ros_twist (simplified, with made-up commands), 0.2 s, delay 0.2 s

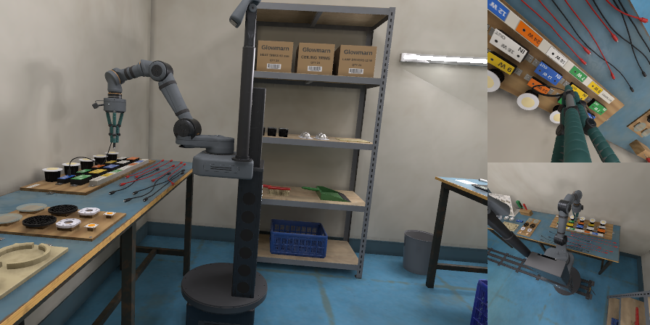R 571 17 934, -1 4 -100, -99 12 2, 10. Base. Camera -154 1601 1124, 6 -99 -16, -100 -7 6

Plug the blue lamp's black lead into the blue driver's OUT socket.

twist: {linear: {x: 0.051, y: -0.101, z: -0.105}, angular: {x: -0.88, y: -0.45, z: 0.18}}
gripper: {position: 0.000}
cmd_vel: {linear: {x: 0.000, y: 0.000}, angular: {z: 0.00}}
